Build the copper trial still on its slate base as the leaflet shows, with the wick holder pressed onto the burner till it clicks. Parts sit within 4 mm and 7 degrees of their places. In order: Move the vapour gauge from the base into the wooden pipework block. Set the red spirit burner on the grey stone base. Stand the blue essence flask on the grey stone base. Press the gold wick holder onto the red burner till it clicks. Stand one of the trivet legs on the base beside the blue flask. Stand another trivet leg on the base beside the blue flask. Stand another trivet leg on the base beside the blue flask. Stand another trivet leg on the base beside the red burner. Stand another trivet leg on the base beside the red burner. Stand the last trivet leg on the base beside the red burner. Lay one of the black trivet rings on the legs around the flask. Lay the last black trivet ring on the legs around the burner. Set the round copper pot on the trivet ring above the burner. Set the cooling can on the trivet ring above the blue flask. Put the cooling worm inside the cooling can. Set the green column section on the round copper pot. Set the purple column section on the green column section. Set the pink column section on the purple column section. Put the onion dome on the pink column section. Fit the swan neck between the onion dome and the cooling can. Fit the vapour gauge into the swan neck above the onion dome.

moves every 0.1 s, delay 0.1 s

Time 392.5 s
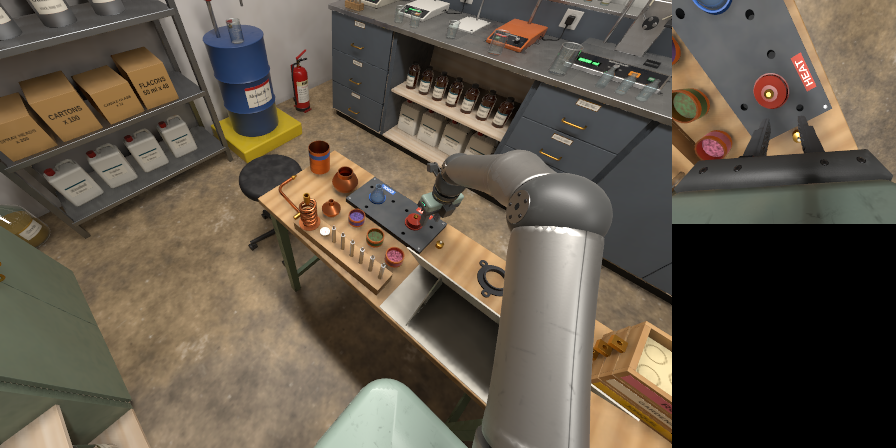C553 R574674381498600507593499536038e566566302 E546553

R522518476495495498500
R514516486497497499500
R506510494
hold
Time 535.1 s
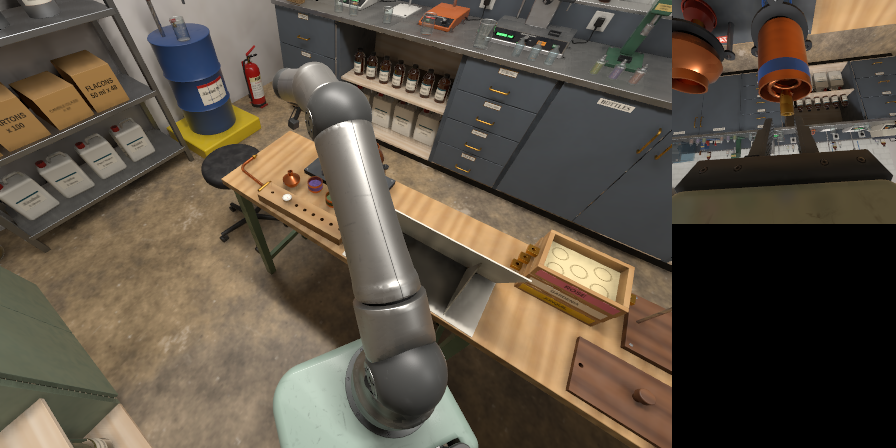C553 R498624460548564561422499563029e501559344 E479553

R502518458496514507500
R502523461495515509500
R502527465495515509500
R502526470495514508540
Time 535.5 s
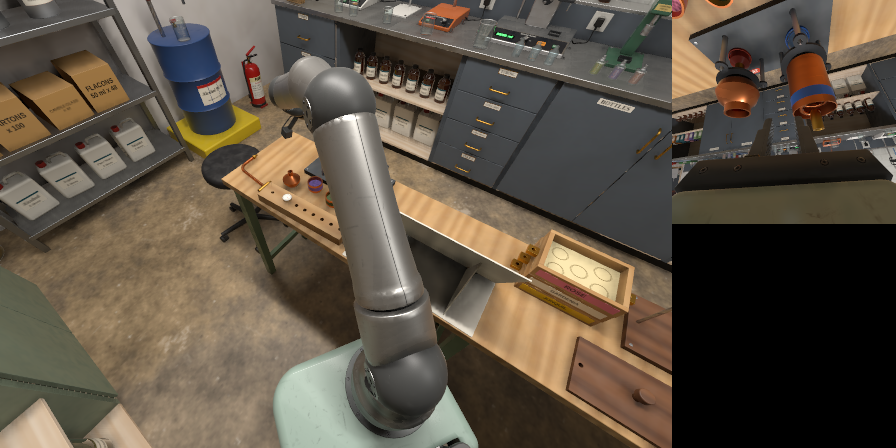C553 R499632441551574545439494579029e501551338 E479553

R501516482497509505540
R501505494498503502540
hold
R500500500500500500500
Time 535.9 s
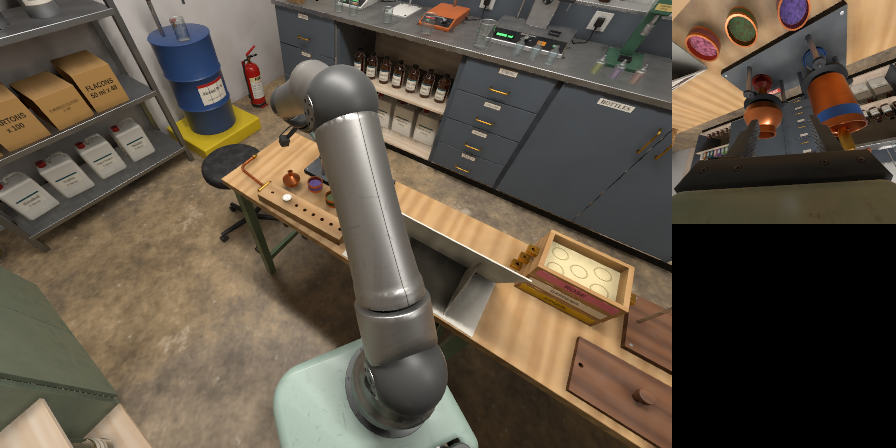C553 R499637434550578537447494585070e501551338 E479553

hold
R500502498500501501500
R500513489498506504500
R500525480496512507500
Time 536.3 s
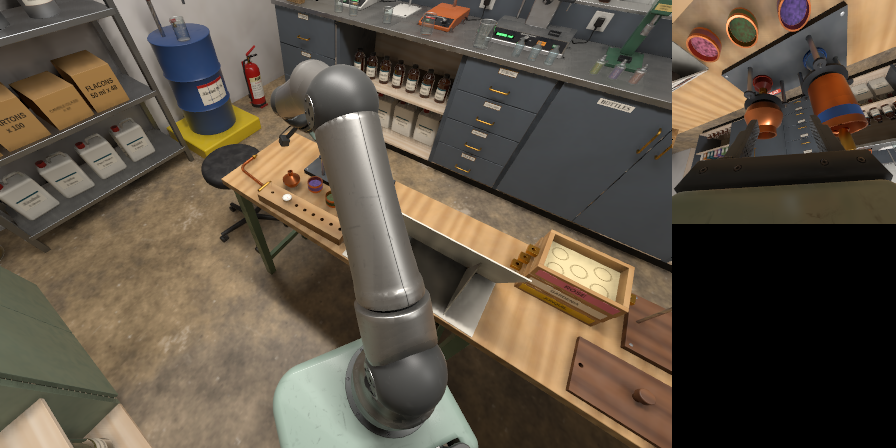C553 R499638434550579536448494585070e502551338 E479553

R500532477495515508500e506507508
R500534478495515509500
R500537480495515509500
R499540482495514509500
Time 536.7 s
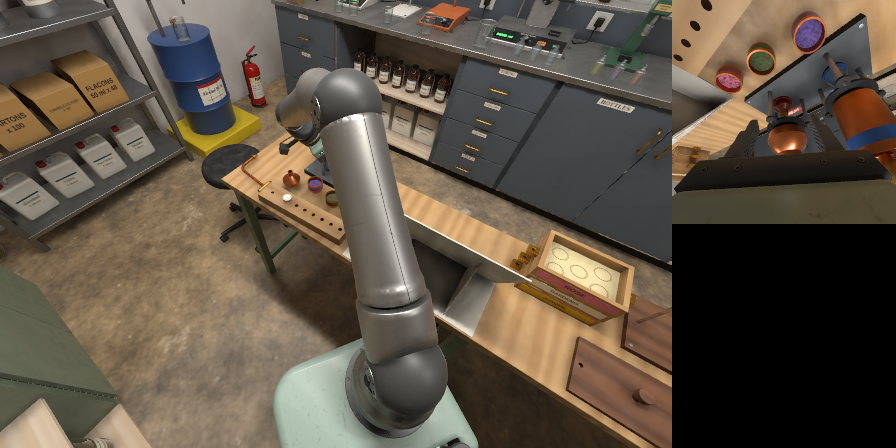C553 R499651425546586521467494594070e504554341 E479553

R499543486495514509500
R499544489496513508500
R498538493497510506500
R499526497498507504500
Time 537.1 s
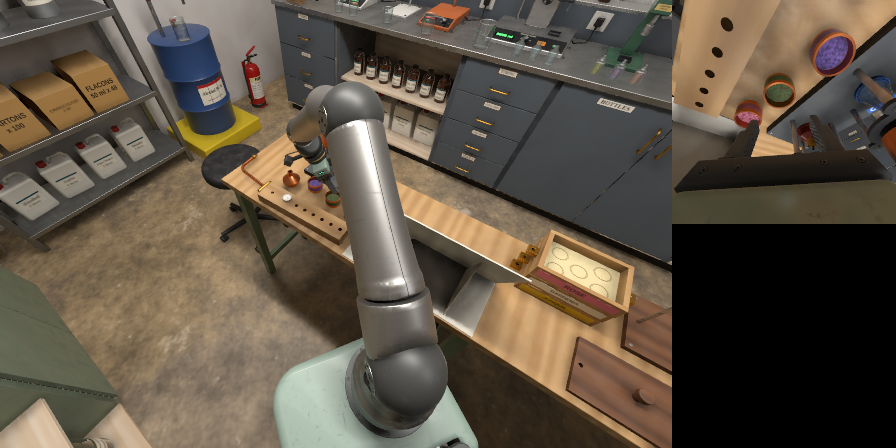C553 R498669418537593506488498599070e505562347 E479553

R500513499
hold
hold
R500500500
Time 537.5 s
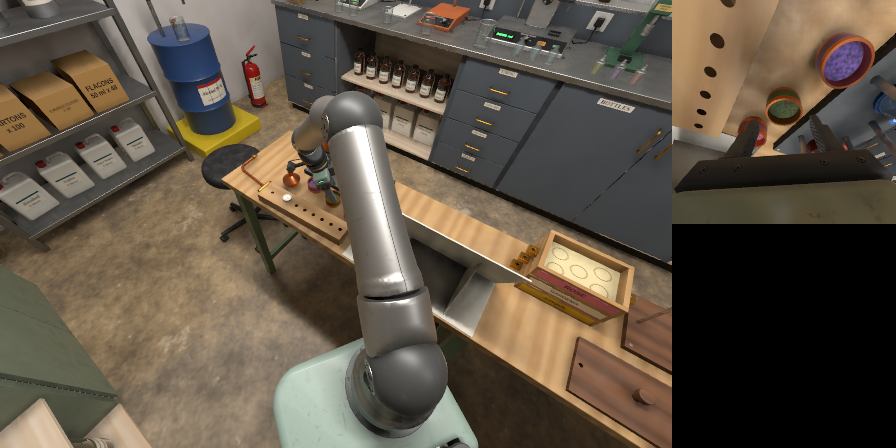C553 R498677417534594502495500600070e506566350 E479553

R500502500499500501500
R500509501
R500516502
R499517501
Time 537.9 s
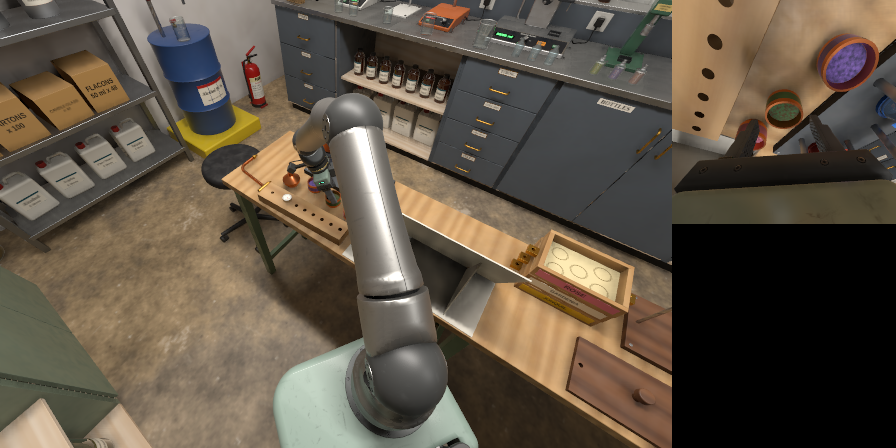C553 R498679417534594501495501600070e506567351 E479553

R500515500
R500512500
R500510500
R500506500
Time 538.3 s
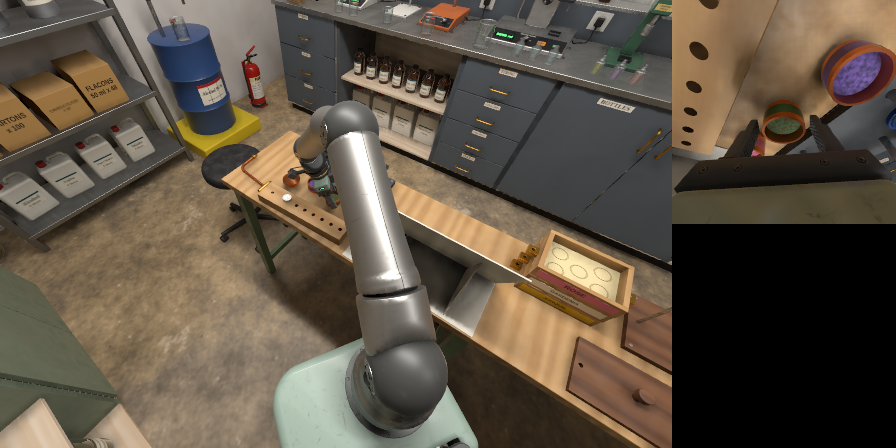C553 R498685418533594501495500600070e505572353 E479553

hold
hold
R500499500500500500475
hold
hold
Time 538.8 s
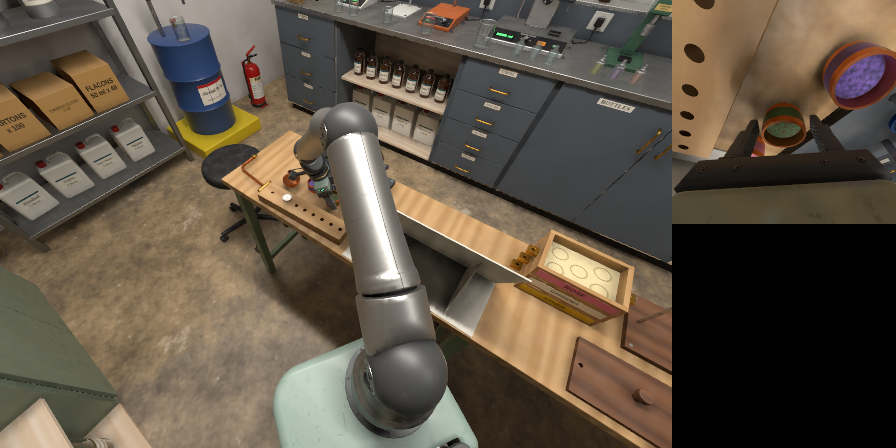C553 R498686418534594501495500600066e505572353 E479553

hold
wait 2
R501488500
R501474501
R503461502
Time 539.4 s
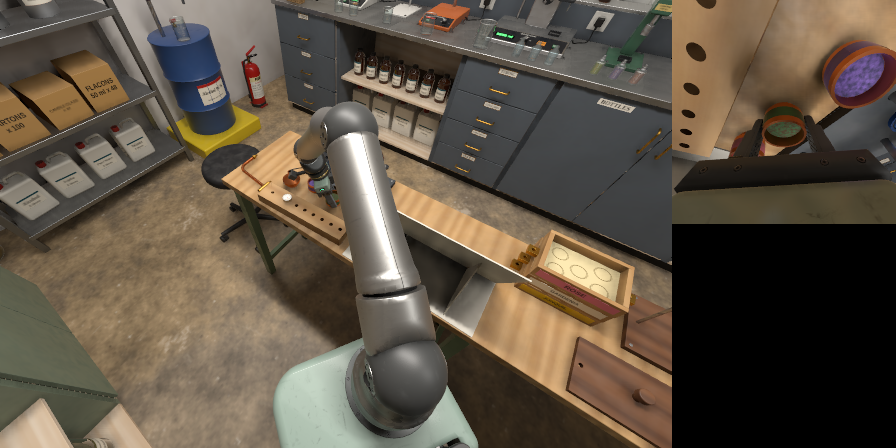C553 R498685417534594501495500600055e506571352 E479553

R506454504
R510450506
R513451509
R516453511
